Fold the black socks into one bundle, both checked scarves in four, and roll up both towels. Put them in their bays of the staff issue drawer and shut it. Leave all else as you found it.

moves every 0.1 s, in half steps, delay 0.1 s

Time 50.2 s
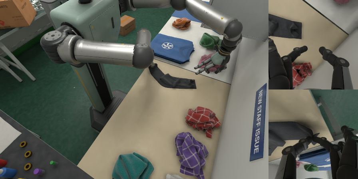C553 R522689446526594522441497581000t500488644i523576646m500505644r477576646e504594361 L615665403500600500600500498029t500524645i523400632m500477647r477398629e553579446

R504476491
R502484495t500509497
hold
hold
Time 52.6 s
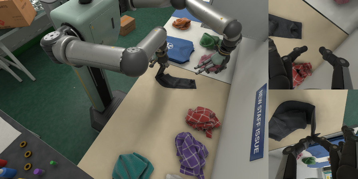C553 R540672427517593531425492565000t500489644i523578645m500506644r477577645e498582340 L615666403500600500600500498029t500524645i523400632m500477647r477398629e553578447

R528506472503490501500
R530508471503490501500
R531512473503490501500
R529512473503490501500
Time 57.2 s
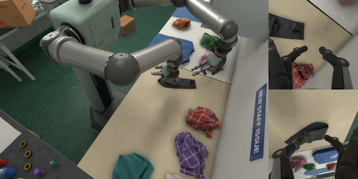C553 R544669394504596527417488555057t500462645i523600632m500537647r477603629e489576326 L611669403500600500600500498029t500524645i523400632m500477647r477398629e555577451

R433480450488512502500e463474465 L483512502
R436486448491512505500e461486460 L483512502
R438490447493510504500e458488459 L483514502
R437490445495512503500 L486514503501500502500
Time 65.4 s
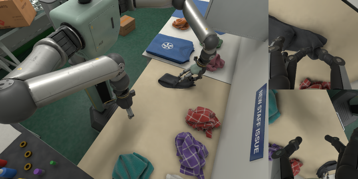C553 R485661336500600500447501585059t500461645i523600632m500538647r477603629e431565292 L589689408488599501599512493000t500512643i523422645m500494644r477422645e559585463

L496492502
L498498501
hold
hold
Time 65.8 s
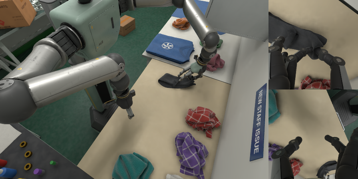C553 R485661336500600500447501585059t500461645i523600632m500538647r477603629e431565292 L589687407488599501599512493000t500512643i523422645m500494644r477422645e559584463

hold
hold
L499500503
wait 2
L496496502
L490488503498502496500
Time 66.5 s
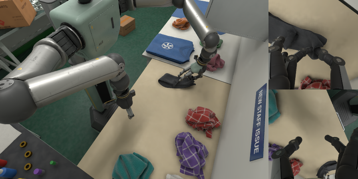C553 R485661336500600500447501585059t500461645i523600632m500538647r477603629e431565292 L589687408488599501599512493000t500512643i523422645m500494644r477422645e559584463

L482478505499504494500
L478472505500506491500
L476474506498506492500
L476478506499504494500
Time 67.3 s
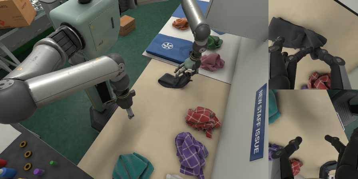C553 R485661336500600500447501585059t500461645i523600632m500538647r477603629e431565292 L581679409499600500599501487000t500512643i523422645m500494644r477422645e559577473

L472494508500504496500
L471496506500504496500
L470496507499506494500
L468496508497506495500
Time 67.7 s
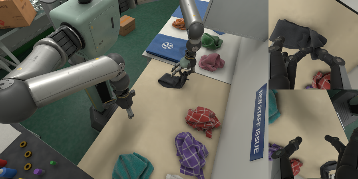C553 R485661336500600500447501585059t500461645i523600632m500538647r477603629e431565292 L575678410503600500599497484000t500512643i523422645m500494644r477422645e559576477

L468496508497504495500
L470498507500504496500e498492501
L470498507500506496500
L470498507499506494500
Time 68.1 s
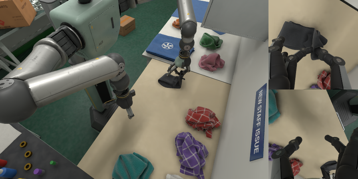C553 R485661337500600499447501585059t500461645i523600632m500538647r477603629e431565292 L569678412507600499598493480000t500512643i523422645m500494644r477422645e559575480

L471498509499504494500
L473498510498504496500
L475502509498504496500m500527483
L475506509500502496500
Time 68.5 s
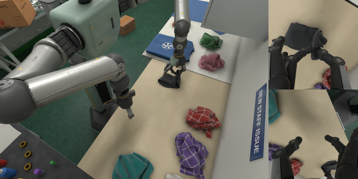C553 R485661336500600500447501585059t500461645i523600632m500538647r477603629e431565292 L563678413511599497597489477000t500512643i523422645m500494644r477422645e559574481

L474508507500504496500
L476510506498504496500
L477512508498504496500
L476514510500504496500
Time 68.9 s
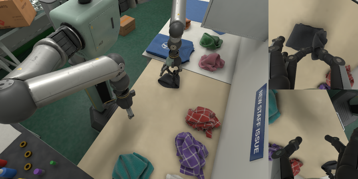C553 R485661336500600500447501585059t500461645i523600632m500538647r477603629e431565292 L558680414514599496596485475000t500512643i523422645m500494644r477422645e559575482

L478514509500502496500
L487510505498502496500
hold
L499498503500500500500
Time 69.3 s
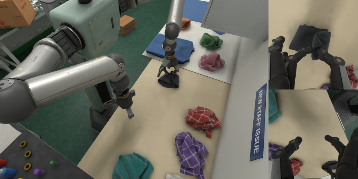C553 R485661336500600500447501585059t500461645i523600632m500538647r477603629e431565292 L554683416517598495595483473000t500512643i523422645m500494644r477422645e559577482

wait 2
L498500501
L490502503499502498500
L481506508
L478510509498502496500
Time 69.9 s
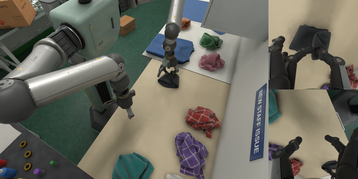C553 R485661336500600500447501585059t500461645i523600632m500538647r477603629e431565292 L554683416517598495594482472000t500512643i523422645m500494644r477422645e559577482

L480510508498504496500
L481510508500504496500
L481510508e501502488
L483512507499502498500e501502493
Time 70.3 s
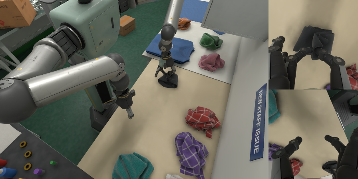C553 R485661337500600499447501585059t500461645i523600632m500538647r477603629e431565292 L550685417519598494593480470000t500512643i523422645m500494644r477422645e559578481

L483512507
L485512506
L487512505
hold
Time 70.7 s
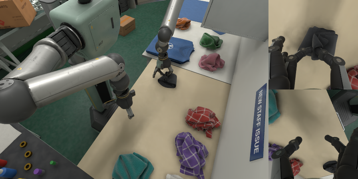C553 R485661336501600500447501585059t500461645i523600632m500538647r477603629e431565292 L546688418520598493593479470000t500512643i523422645m500494644r477422645e559580480

L496502502
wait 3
Lt500485493i500496498m500522488r500496498
Lt500497498i500486492m500505497r500487493
Lt500509501i500480488m500487502r500482489
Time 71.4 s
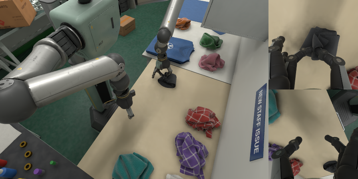C553 R485661336500600500447501585059t500461645i523600632m500538647r477603629e432565292 L545689419520598494593479470000t500512643i523422645m500494644r477422645e560580479

Lt500512502i500483489m500482503
Lt500514502i500487491m500480503r500487490
Lt500508501i500492494m500490502r500491493
Lt500503500m500497500
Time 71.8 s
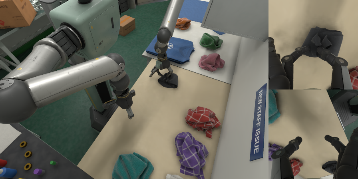C553 R485661336500600500447501585059t500461645i523600632m500538647r477603629e432565292 L546689419520598494593479470024t500522645i523402633m500480646r477404634e560580479

Lm500501500
Lr500499499
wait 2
L497498504i500498498
hold
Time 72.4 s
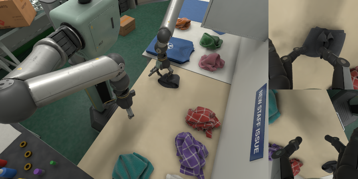C553 R485661336500600500447501585059t500461645i523600632m500538647r477603629e432565292 L546689419520598494593479470030t500525645i523399631m500477646r477398629e560580479

hold
hold
L496498502t500501500m500499500
L496492502503500505500t500505500m500495500
L499484503505500513500t500508500m500492500
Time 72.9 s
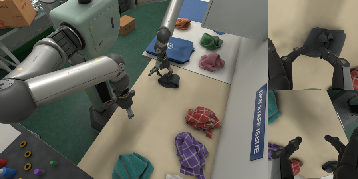C553 R485661336500600500447501585059t500461645i523600632m500538647r477603629e431565292 L545689419519598494593480470031t500525645i523399631m500477646r477398629e560580480

L500470504505500518500t500509500m500491500
L501456506505500518500
L499446507505500518500
L499438507505498518500
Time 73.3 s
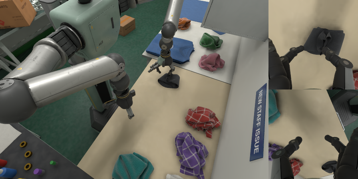C553 R485661336500600500447501585059t500461645i523600632m500538647r477603629e432565292 L545682420507600498595493469048t500533645i523399631m500468647r477398629e559577483

L498456505504498512500
L499482503
hold
hold
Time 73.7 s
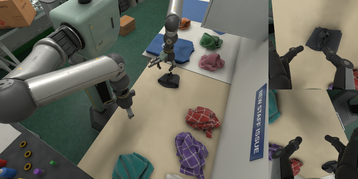C553 R485661336501600500447501585059t500461645i523600632m500538647r477603629e431565292 L545674421500600500595500469050t500534645i523399631m500467647r477398629e558572487

L515508490503512505500
L530518480507524512500
L535524477507528514500e503506451
L530524480507528514500
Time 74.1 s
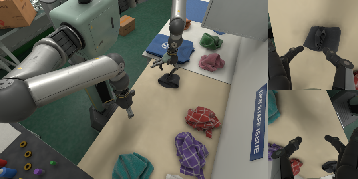C553 R485661337501600499447501585059t500461645i523600632m500538647r477603629e432565292 L549677418494600503591507459050t500534645i523399631m500467647r477398629e558573483

L519520485507526512500
L511520492505524513500
L504520498502516508500
L499522503501506502500
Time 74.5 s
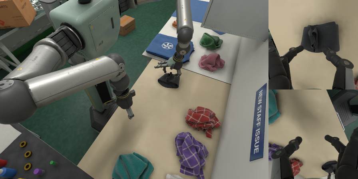C553 R485661336500600500447501585059t500461645i523600632m500538647r477603629e432565292 L554682415486598510580517443050t500534645i523399631m500467647r477398629e559575474

L496522505
L493522504
L493516504
L492512506
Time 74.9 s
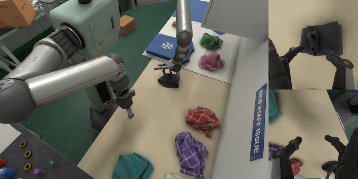C553 R485661336501600499447501585059t500461645i523600632m500538647r477603629e431565292 L552687415486598510580518442050t500534645i523399631m500467647r477398629e559578472

L490508507
L487506509
L485502510
L481502510
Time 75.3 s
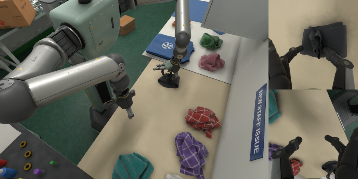C553 R485661336500600500447501585059t500461645i523600632m500538647r477603629e431565292 L550689416486598510580517442050t500534645i523399631m500467647r477398629e559580473

L477502512
L476502515
L477500517
L476500515
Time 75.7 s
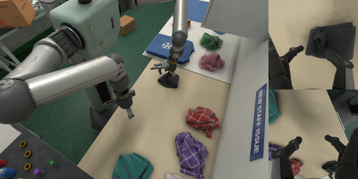C553 R485661336500600500447501585059t500461645i523600632m500538647r477603629e431565292 L546690419486598510580517442050t500534645i523399631m500467647r477398629e560580475

L476502515
L474504516
L473504517
L474504518
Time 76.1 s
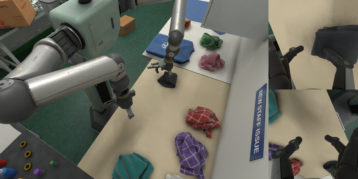C553 R485661336500600500447501585059t500461645i523600632m500538647r477603629e431565292 L541690422486598510580517442050t500535645i523399631m500467647r477398629e560581477

L477502517e499496503
L481500515e499496503
L488492511
L495484512
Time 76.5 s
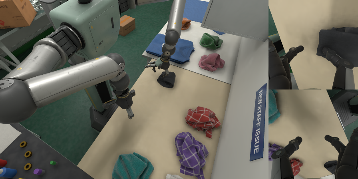C553 R485661336500600500447501585059t500461645i523600632m500538647r477603629e432565292 L536691425486598510580517442050t500535645i523399631m500467647r477398629e560581479

L499470512
L500460513
L503448514
L503448514
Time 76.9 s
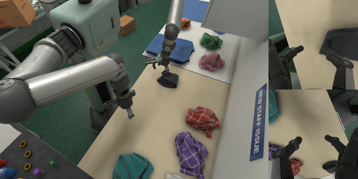C553 R485661336500600500447501585059t500461645i523600632m500538647r477603629e431565292 L536684428486598510580517442050t500535645i523399631m500467647r477398629e559578483

L500466509
L500488504
hold
hold
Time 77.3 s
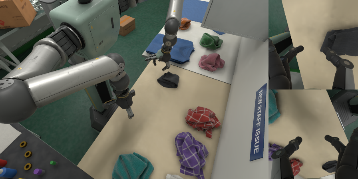C553 R485661336501600499447501585059t500461645i523600632m500538647r477603629e431565292 L537678429486598510580517442050t500535645i523399631m500467647r477398629e558574487

hold
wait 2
L504498500500488500500i500498498m500501500
L513498500501474502500t500496500m500504500
L516500501499468503500t500495499i500499499m500509498r500501501
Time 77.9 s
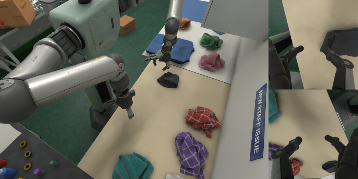C553 R485661336500600500447501585059t500461645i523600632m500538647r477603629e431565292 L537678429485598510582518445050t500535645i523399631m500467647r477398629e558574487

L515500499499468503500t500499500i500498498m500501500r500499500
L513498500501468502500t500499500m500501500e499502512
L515498499501468502500t500492499i500499499m500510498r500503503e499502512
L515498499499468503500t500500501i500497497m500500501r500501500e498504513
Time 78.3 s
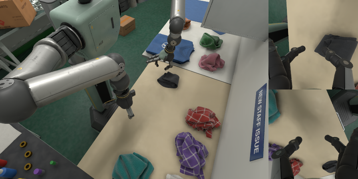C553 R485661337500600499447501585059t500461645i523600632m500538647r477603629e431565292 L541678428481598506592520466043t500532644i523400632m500471646r477397629e558575491

L513500500499468503500t500500501m500498501e499508519
L513500500500470500500
R498498501 L512498498500470500500t500501500i500496496r500498498
L512498498499470503500i500497497r500498498
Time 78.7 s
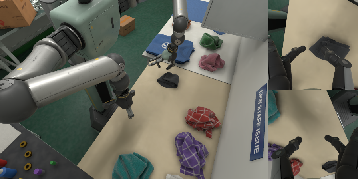C553 R485661337500600499447501585059t500461645i523600632m500538647r477603629e431565292 L544678428479598501597521489040t500530645i523400632m500472647r477401633e558577494

L512498498499470503500
L512500498501468502500
L512500498501468502500i500497498r500498498
L511498499499470503500
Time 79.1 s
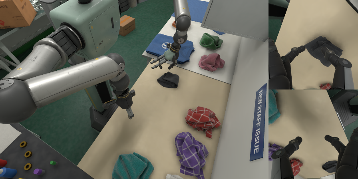C553 R485661336500600499447501585059t500461645i523600632m500538647r477603629e431565292 L547678427477597496597523512041t500531645i523401632m500472647r477403634e557579498

L511498499499470503500i500496497
L511500499501468502500i500498498
L510500497500470500500
L512498496498470501500
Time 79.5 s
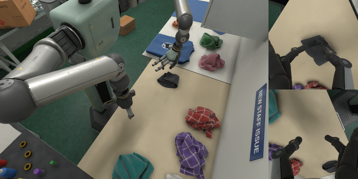C553 R485661336500600499447501585059t500461645i523600632m500538647r477603629e431565292 L550678426477597491591525534041t500531645i523397629m500472647r477404635e557581501

L512498496499470503500i500498498e497502508
L512500496499470503500i500497497
L510504497496470502500
L511508499496470502500
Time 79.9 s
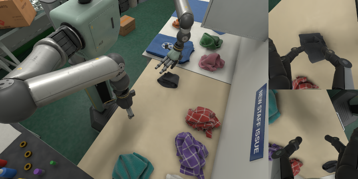C553 R485661336500600499447501585059t500461645i523600632m500538647r477603629e431565292 L553678425478596486580526554041t500531645i523400631m500472647r477405635e556582504

L511510499496470502500
L510514497496470502500
L509518495495470503500
L510520497495472503500
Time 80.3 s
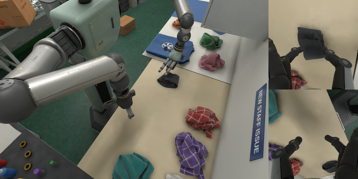C553 R485661336500600499447501585059t500461645i523600632m500538647r477603629e431565292 L556681424480596478565529570041t500531645i523400631m500472647r477405635e555585508

L510518497496472502500
L509520495496470502500
L507518496496472502500
L504512500498484501500
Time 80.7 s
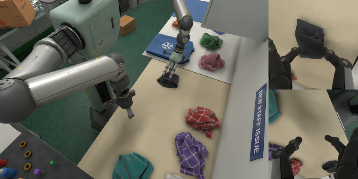C553 R485661336500600499447501585059t500461645i523600632m500538647r477603629e431565292 L558685423484594471548533582041t500531645i523400631m500471647r477405635e554590511

L501504502498494501500
L498498501
L497498499500500500500
L497498499
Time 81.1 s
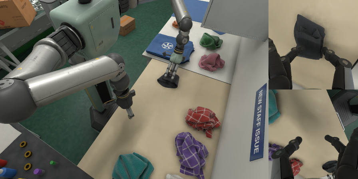C553 R485661336500600499447501585059t500461645i523600632m500538647r477603629e431565292 L559687423485594469541534585041t500531645i523400631m500471647r477405635e553591513

hold
L498506501
L497514504e503498494
L497518504e503504494
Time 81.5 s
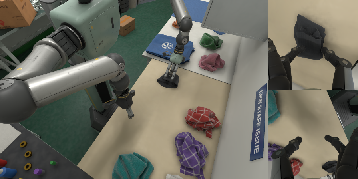C553 R485661336500600499447501585059t500461645i523600632m500538647r477603629e431565292 L559688423485594469541534585041t500531645i523400631m500471647r477405635e553591512

L498518501e505510493
L496518502e502510495
L496518502
L496518505
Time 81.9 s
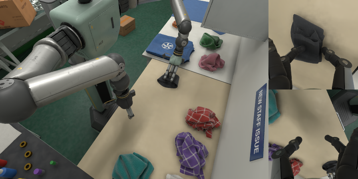C553 R485661336500600499447501585059t500461645i523600632m500538647r477603629e431565292 L559692423485594469541534585041t500531645i523400631m500471647r477405635e554592511

L497516504
L498510501
hold
hold
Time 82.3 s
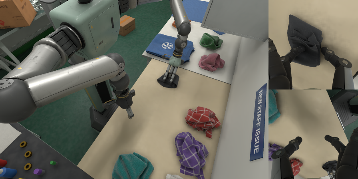C553 R485661337501600499447501585059t500461645i523600632m500538647r477603629e431565292 L559695423485594469541534585040t500529644i523400631m500471647r477405635e554594511

Lt500500501i500498498m500502500r500493494
L496506497t500498500m500506499
Lt500490498i500501500m500517495r500496497
L496506497t500486497i500503502m500522493r500502501
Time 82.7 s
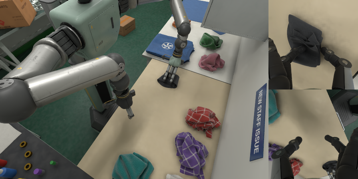C553 R485661337500600499447501585059t500461645i523600632m500538647r477603629e432565292 L559695423486594470541533585036t500528644i523401632m500474646r477401632e554594511

L496506497t500480494i500505504m500528488r500505504
Lt500480493i500504503m500525489r500506505
L498500501t500485495i500503502m500517493r500507505
L498500501t500490497i500502501m500512496r500507505
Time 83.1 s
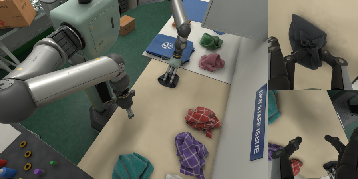C553 R485661336500600500447501585059t500461645i523600632m500538647r477603629e431565292 L558696423485594469541534585003t500514641i523409639m500493640r477405636e554594510

L497502499t500491498i500501500m500511497
Lt500489497m500514495r500505503
L497502499t500487495i500497498m500516493
Lt500484493m500520490
L496504497t500483492m500522489r500503502
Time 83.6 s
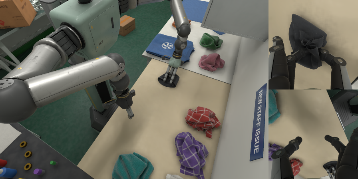C553 R485661336501600499447501585059t500461645i523600632m500538647r477603629e431565292 L558696423485594469541534585003t500514643i523415643m500493642r477414641e554595510

Lt500482492m500523488r500503502
L496504497i500497498m500524487
L496506497t500481491r500501500
Lr500499499
L495506498r500500499
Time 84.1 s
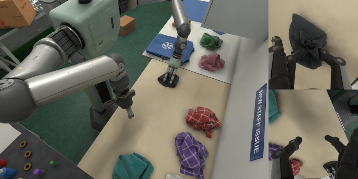C553 R485661337501600499447501585059t500461645i523600632m500538647r477603629e431565292 L558696422485594469541534585002t500513643i523414642m500493642r477417643e554595510

Lr500502501
Lr500504502
Lr500504502
hold
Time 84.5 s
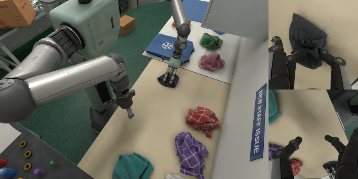C553 R485661337500600499447501585059t500461645i523600632m500538647r477603629e432565292 L558696422485594469541534585002t500513643i523414642m500493642r477420644e554595510

hold
L495490496505500497500r500502501
L493472490512500493500
L492458489514500493500
L493454490514500493500m500525486
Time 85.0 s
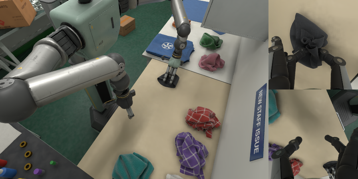C553 R485661337500600499447501585059t500461645i523600632m500538647r477603629e431565292 L558694421487596473542530586002t500513643i523414642m500493642r477422645e555593507

L493452490514500493500
L493452490515500494500e512462458
L494454492513500495500t500480490e508462460
L494454492511500494500
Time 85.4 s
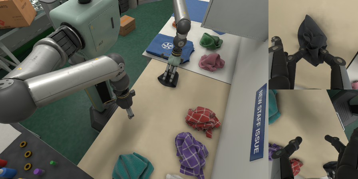C553 R485661336500600499447501585059t500461645i523600632m500538647r477603629e431565292 L556684419492598484543518589002t500514643i523414642m500494642r477422645e557586500

L490454494511500494500
L488454495511500494500
L486454496509500495500e498456467
L485452497512502496500e496442462
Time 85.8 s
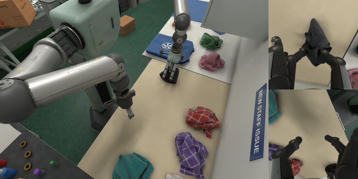C553 R485661336500600499447501585059t500461645i523600632m500538647r477603629e431565292 L555674418496600492543509590002t500514643i523414642m500494642r477422645e558579494

L483450498512500496500e492438463
L483456498509500495500e489442465
L489472501505500497500e491460478
Le498488488
